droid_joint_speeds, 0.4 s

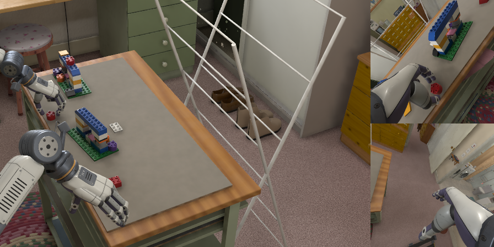R joints 94 30 -69 94 -118 95 -123, 616 -107 295, 0 0 -100, 100 0 0, 96, tips 15 -12 123, 21 106 124, 4 106 125, -13 107 122, -28 104 102. L joints 77 127 -104 117 82 -27 5, 274 586 39, 0 0 -100, -98 -21 -1, 41, tips 15 -19 124, 24 -74 125, 6 -74 125, -10 -40 66, -22 -39 59. Torso joints 695. Base. Camera 855 -947 1214, -5 79 -61, 100 9 4

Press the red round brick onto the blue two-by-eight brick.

[0.00, 0.00, 0.00, 0.00, 0.00, 0.00, 0.00, 0.00, 0.000, 0.000, 0.000, 0.000, 0.000, 0.000, 0.000, 0.000, 0.000, 0.000, 0.000, 0.000, 0.000, 0.000, 0.000, 0.00, -0.03, -0.06, -0.02, -0.05, 0.05, 0.04, 0.72, 0.000, -0.020, 0.000, 0.000, 0.017, 0.000, 0.000, 0.021, 0.000, 0.000, 0.000, 0.000, 0.000, 0.000, 0.000, 0.000, 0.000, 0.000, 0.000]
